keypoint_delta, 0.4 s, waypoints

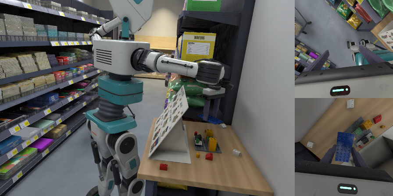R 370 396 1009, 0 100 0, -84 0 -54, 63. L -154 111 1494, 0 100 0, 65 0 -76, 128. Base. Camera 520, 2 29 96, 100 -5 0

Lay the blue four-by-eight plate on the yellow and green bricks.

R490497433504501458498501536 L500500499501500501501500501 B500500500
